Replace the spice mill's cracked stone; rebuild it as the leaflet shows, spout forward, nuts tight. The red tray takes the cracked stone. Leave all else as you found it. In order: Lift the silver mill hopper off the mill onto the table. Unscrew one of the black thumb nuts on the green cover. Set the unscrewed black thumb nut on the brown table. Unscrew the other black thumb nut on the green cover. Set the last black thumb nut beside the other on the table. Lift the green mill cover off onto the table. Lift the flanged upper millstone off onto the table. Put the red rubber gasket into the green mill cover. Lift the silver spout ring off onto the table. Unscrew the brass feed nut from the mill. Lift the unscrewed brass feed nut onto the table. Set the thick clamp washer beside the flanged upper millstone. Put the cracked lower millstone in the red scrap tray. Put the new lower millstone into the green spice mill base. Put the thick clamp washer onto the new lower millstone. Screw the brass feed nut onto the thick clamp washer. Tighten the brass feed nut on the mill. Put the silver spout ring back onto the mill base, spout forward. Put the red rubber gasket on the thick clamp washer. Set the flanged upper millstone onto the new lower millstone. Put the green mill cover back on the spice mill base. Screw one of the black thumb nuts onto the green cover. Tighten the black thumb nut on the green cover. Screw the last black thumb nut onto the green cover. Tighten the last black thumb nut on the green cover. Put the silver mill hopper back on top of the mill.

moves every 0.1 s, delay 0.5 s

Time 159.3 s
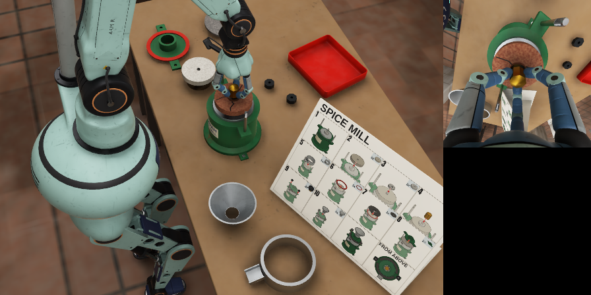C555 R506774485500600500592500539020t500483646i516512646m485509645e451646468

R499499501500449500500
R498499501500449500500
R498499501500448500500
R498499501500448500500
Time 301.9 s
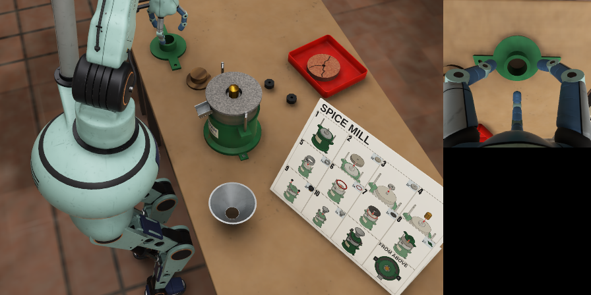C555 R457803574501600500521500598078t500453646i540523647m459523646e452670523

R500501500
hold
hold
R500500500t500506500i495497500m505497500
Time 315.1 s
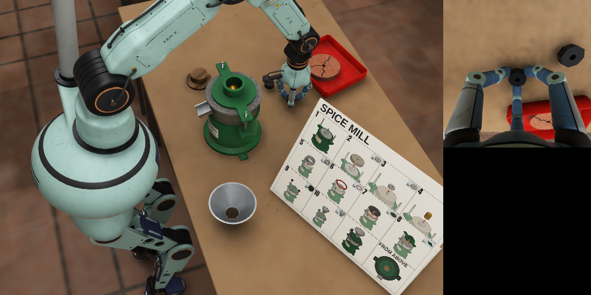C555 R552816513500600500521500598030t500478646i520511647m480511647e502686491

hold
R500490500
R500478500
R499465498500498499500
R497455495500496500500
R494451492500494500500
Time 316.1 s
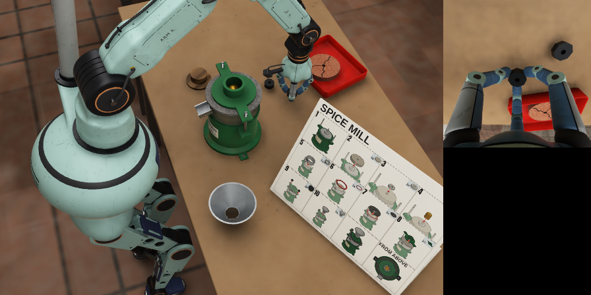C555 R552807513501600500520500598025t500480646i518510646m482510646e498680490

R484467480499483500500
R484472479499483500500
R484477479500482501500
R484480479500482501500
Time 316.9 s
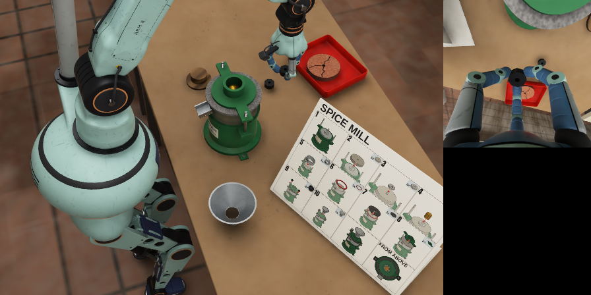C555 R541770499501600500481500598025t500480646i518510646m482510646e474656476

R485490479499483500500
R484492479499483500500
R483493480500482501500
R484494480500483501500
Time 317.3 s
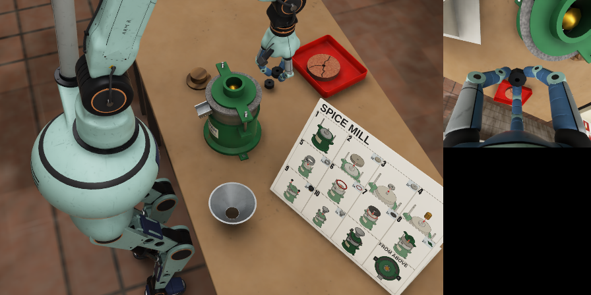C555 R534762490501600501455500589025t500480646i518510646m482510646e464651471

R485496479499483500500
R484499479499483500500
R483501479500483500500
R484505480500485500500
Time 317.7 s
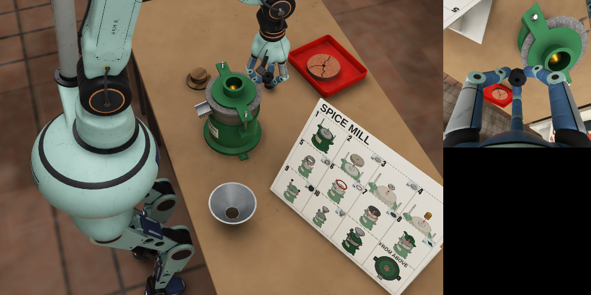C555 R527758481501600501433500574025t500480646i518510646m482510646e455647467

R486510482499487500500
R491512488499490500500
R496512494499493500500
R499512498
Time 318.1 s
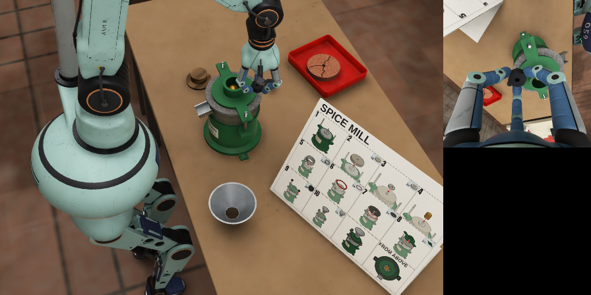C555 R519756472500600501416500554025t500480646i518510646m482510646e447645465

R500512499500499500500
R500507500
hold
hold
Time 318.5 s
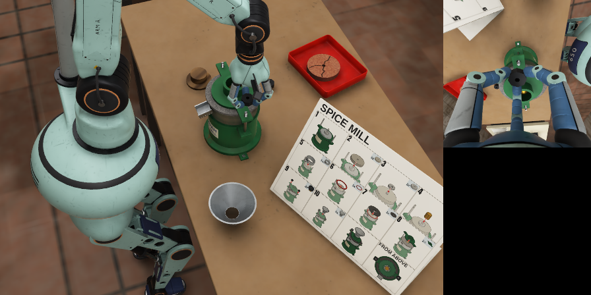C555 R513760464500600501407500536025t500480646i518510646m482510646e444645465

hold
R500502499
R500505499
R500506500
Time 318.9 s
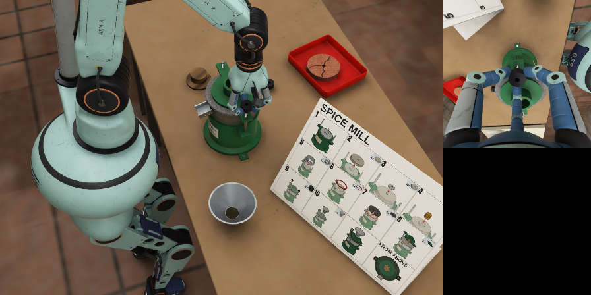C555 R513764464500600501406500533025t500480646i518510646m482510646e447645465

R500505500
R500505500
R500505500
R500505500
R500505500
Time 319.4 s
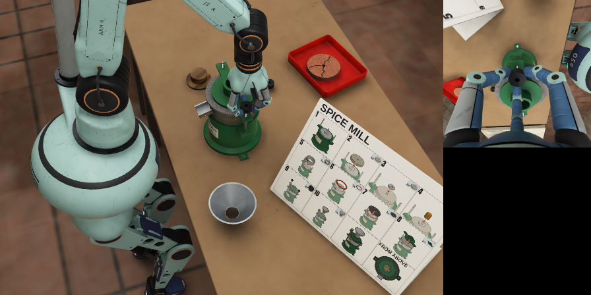C555 R513765464500600501406500533025t500480646i518510646m482510646e448645465

R500505500
R500504500
R500500500
hold
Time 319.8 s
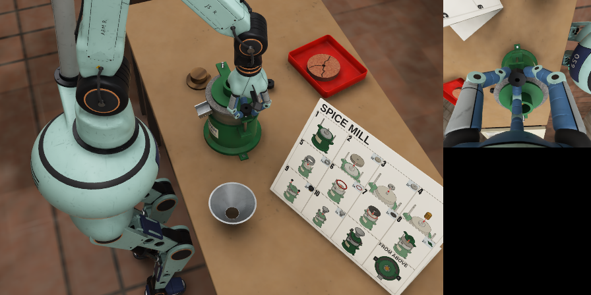C555 R513768464500600501406500533025t500480646i518510646m482510646e450646465

hold
hold
hold
hold
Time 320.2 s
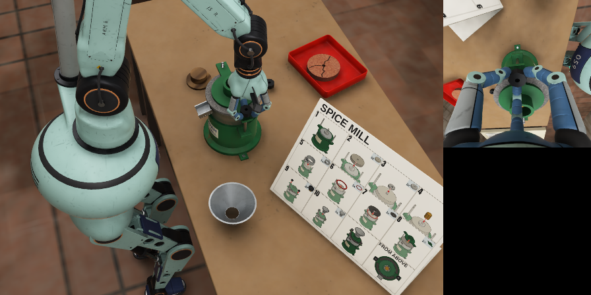C555 R513769464500600501406500533025t500480646i518510646m482510646e451646465

R500500500500523500500t500512495i484490492m516493493
R500500500500546500500t500519491i476486486m524488487
R500500499500553501500t500520490i474486484m525487485
R500500499500554501500m524486485
R500500499500554500500
R500500499500554500500
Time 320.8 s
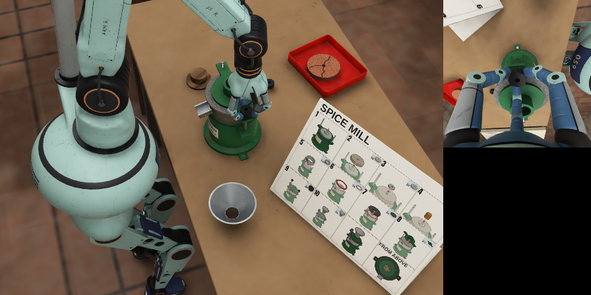C555 R513769464500600500407500537025t500480646i518510646m482510646e451646465

R500500499500555500500
R500500499500554500500
R500500499500555500500
R500500499500555500500
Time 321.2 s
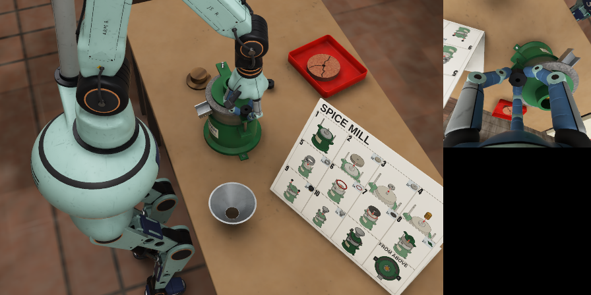C555 R513769463500600500463500593024t500481646i518510646m483511646e451646465

R500500499500554500500
R499500499500555500500
R499500499500555500500
R500500499500555500500
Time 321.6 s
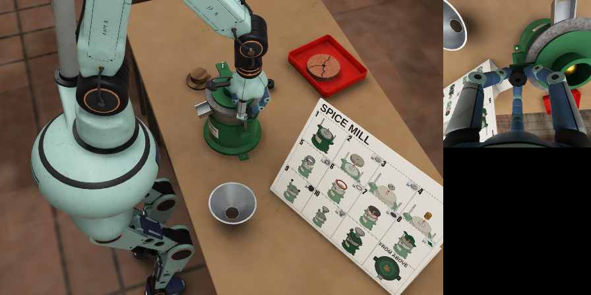C555 R513769463500600500544500590024t500481645i518510646m483511646e451646465

R500500499500554500500
R499500499500554500500
R499500500500555500500
R499500500500555500500
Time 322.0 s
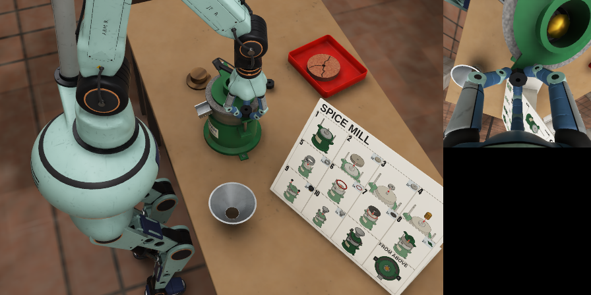C555 R513769463500600499596500528024t500481645i519510646m484511646e451646465

R500500499500554500500t501519490i472487484m522485486
R500500500500555500500
R500500500500555500500
R499500499500554500500
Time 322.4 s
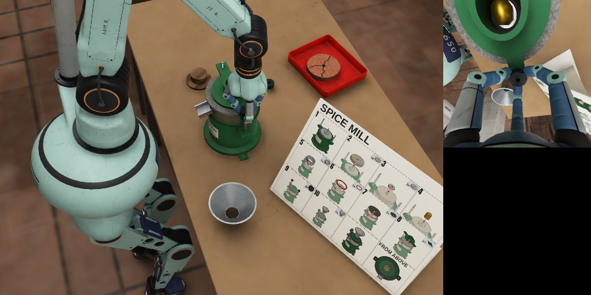C555 R513769463499600500585500448024t500481646i519510646m484511646e451646465

R499500500500555500500
R500500500500555500500
R500500500500555501500
R500500500500555501500
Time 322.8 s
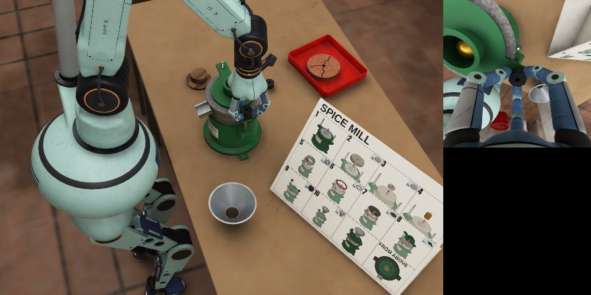C555 R513769464500600500519500402024t500481646i518510646m483510646e451646465

R500500500500555500500
R500500500500551500500t501519490i473487483m524487485
R500500500500532500500
hold
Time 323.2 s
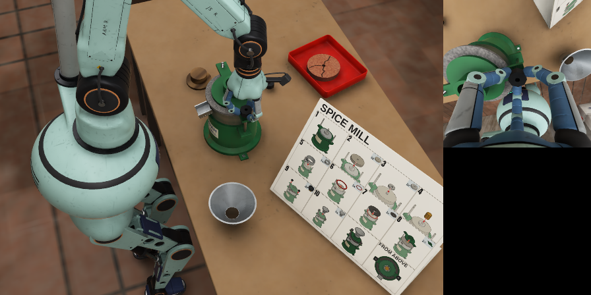C555 R513769464500600501441501419024t500480646i518510646m483509646e451646465

hold
hold
Rt500510496i485493493m513493494
R499500500500499501500t500499500i499500500m501500500
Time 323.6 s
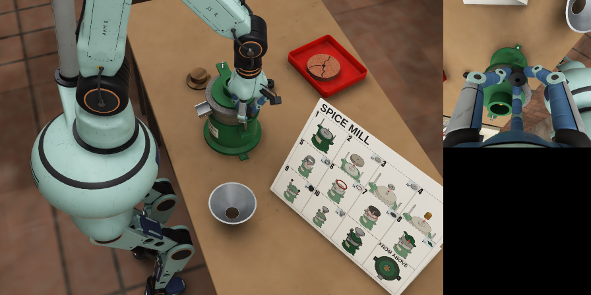C555 R513769464500600501401500483024t500480646i518510646m483510646e451646465

R499500500500498501500t500498500i502501500m498501500
R500501500500495500500t500496500i503502500m497502500
R500501500500478499500i503502500m497502500
R499500499500460500500
R499500499500452500500t500498500i502501500m497502500
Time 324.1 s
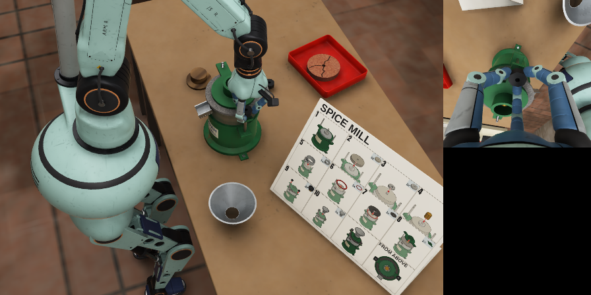C555 R513769464500600501401500487025t500480646i518510646m483510646e451646465

R500500500500449500500t500498500i501501500
R500500500500448500500i501501500
R500500499500448500500t500499500
R500500499500449500500
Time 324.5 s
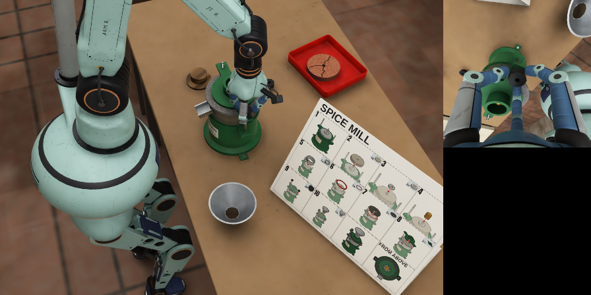C555 R513769464500600501407500463033t500476646i522512646m479512646e451646465

R499500499500448500500t500499500
R500500500500448500500
R500500500501447500500
R500500499501449500500
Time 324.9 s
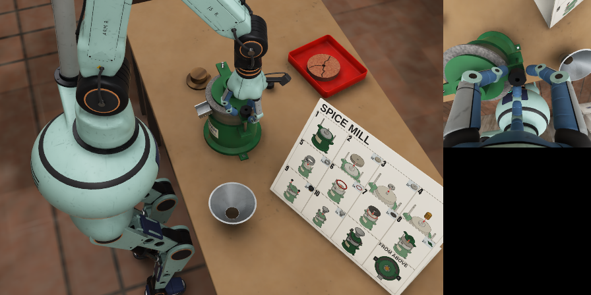C555 R513769464499600500459500409037t500474646i523513646m477513646e451646465

R500500499500449500500
R501500500500448500500
R501500500500448500500
R501500499500448500500
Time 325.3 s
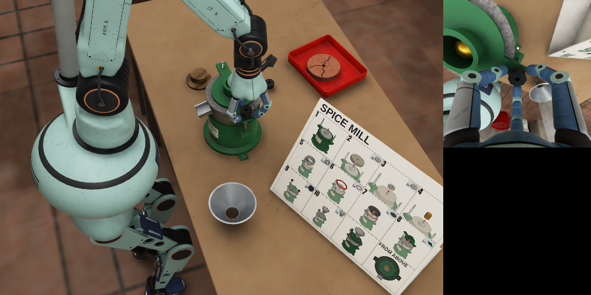C555 R513769463500600500537500407038t500473646i523513647m477513646e451646465

R500500500500449500500
R500500500500448500500
R501500500500447500500
R501500500500448500500
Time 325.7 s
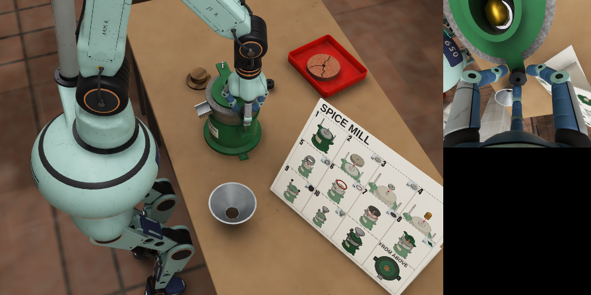C555 R513769463500600500592500460038t500473646i523513647m477513646e451646465

R501500501500449500500
R500500501500448500500
R500500501500448500500
R500500500500449499500
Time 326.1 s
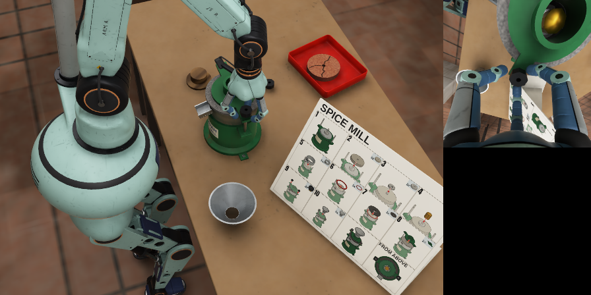C555 R513769463500600500593500538038t500473646i523513647m477513646e451646465

R500500500500448499500
R500500501500447500500
R500500501500448500500
R500500500500448500500
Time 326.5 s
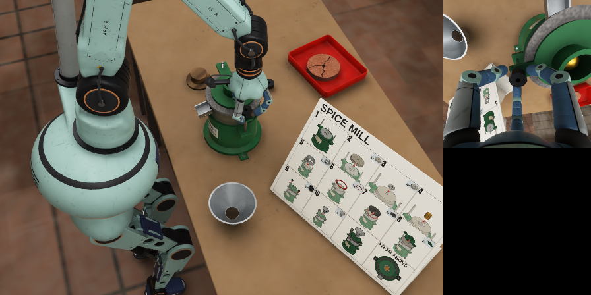C555 R513769463500600500539500592038t500473646i523513647m477513646e451646465

R500500500500449500500
R500500501500448500500
R499500501500452500500
R499500500500469500500
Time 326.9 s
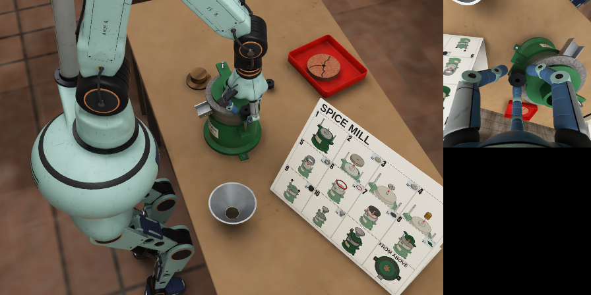C555 R513769464500600501461500592038t500473646i523513647m477513646e451646465

hold
hold
R500500500500500499500
hold
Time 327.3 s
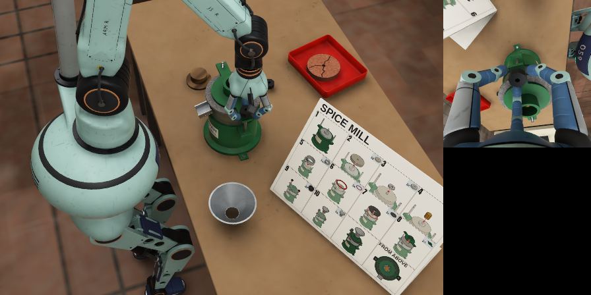C555 R513769464500600501408499538038t500473646i523513647m477513646e451646465

R500500500500500500500
Rt500505500i496498500m504498500
R500500500500501500500t500509500
R500500500500502500500t500504500i496498500m504498500
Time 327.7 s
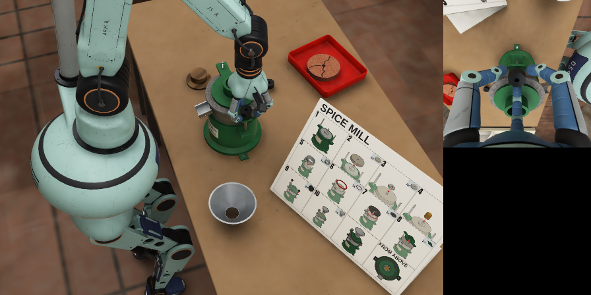C555 R513769464500600501402500521038t500473646i523513647m477513646e451646465

Ri496498500m504498500
R500500500500502500500t500498500i499500500m504498500
R500500500500502500500t500503499i496498498m503498499
R500500500500505500500t500510497i488493495m510494495
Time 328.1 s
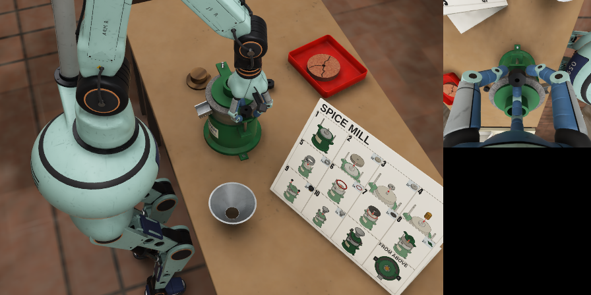C555 R513769464500600501402500521034t500475646i522513647m478513646e451646465

R500500500500521500500t500511496i487492494m511493494
R501500500500538500500t500511495i484492492m514492492
R501500500500547500500t500513494i482491490m516490490
R501500499500551500500t500515493i479490488m518489489
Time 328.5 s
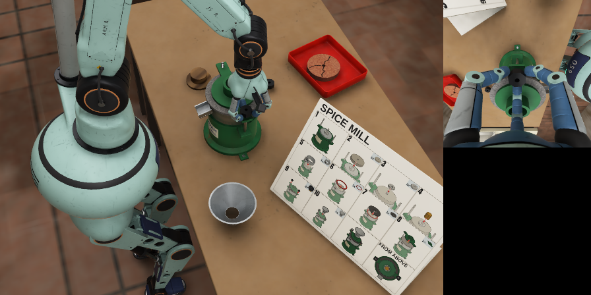C555 R513769464500600501403500524029t500477646i520512647m482511647e451646465

R501500499500552500500t500516492i477488486m520487487
R501499499500553500500t500518491i475487485m523485485
R501499499500552500500t500519491i474486484m524485484
R501499499500551500500i474487484
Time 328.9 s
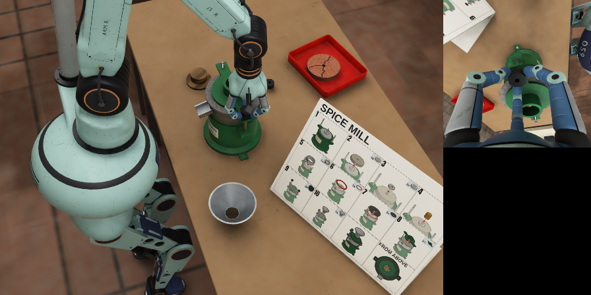C555 R513769464500600500420500560025t500480646i519510646m483511646e451646465

R501499499501552500500t500518491i473487484
R501499499501553500500
R500499499500553500500
R500499499500552500500
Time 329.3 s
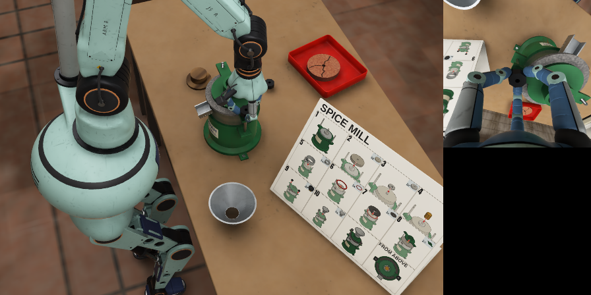C555 R513770463501600500486500599024t500481645i519510646m483511646e451646465

R500499499500552500500
R500499498500553500500
R500499498500552500500i472488483m523484484
R500499498500552500500
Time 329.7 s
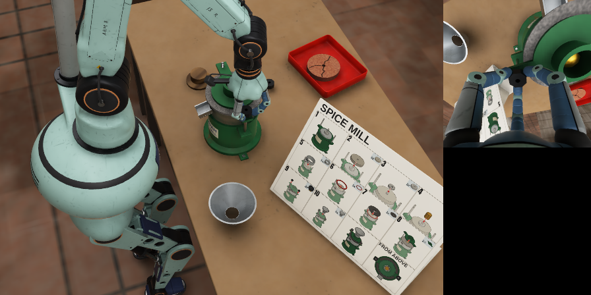C555 R513770463500600500561500579024t500481645i519510646m484511646e451646465

R500499499500552500500
R499499499500552500500
R499499498500552500500
R499499499500553500500
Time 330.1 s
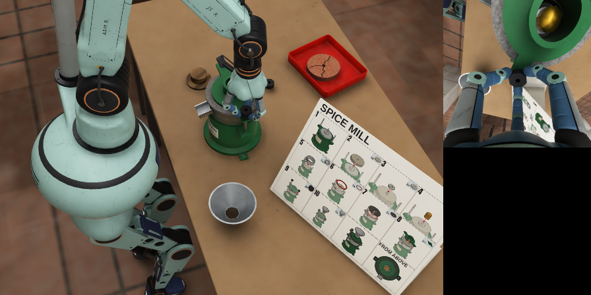C555 R513770463500600500599500512024t500481645i519510646m484511646e451646465

R499499499500552500500i471489483m522484485
R499500499500552500500
R499499499500553500500
R498499499500552500500
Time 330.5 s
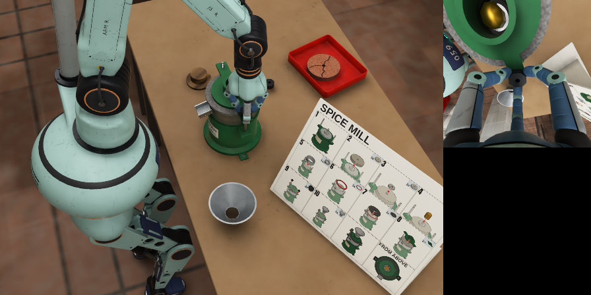C555 R513770464500600500579500438024t500481646i519510646m484511646e451646465

R498500500500551500500
R498499500500552501500
R499499500500552501500
R499500500500553500500
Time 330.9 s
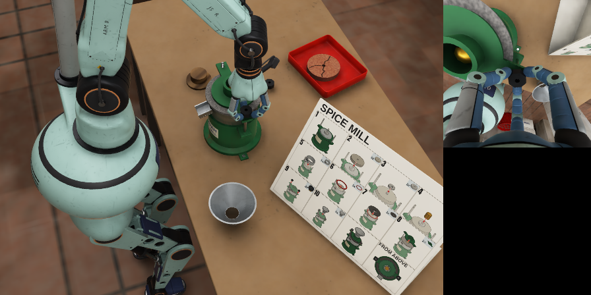C555 R513770464500600500510500401024t500480646i518511646m483510646e451646465

R499499500500552500500
R499499501500549500500t500519490i473489484m524486485
R499500501500531500500
hold
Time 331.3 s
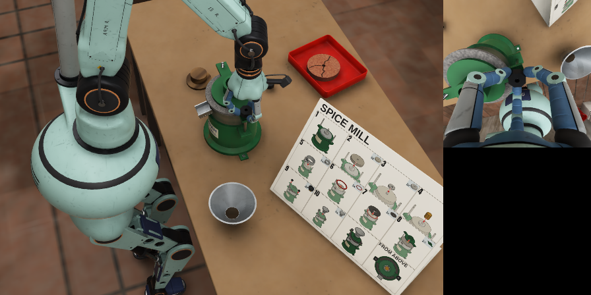C555 R513770464500600500437500422024t500480646i518511646m483510646e451646465

hold
hold
R500500500500500500500
hold
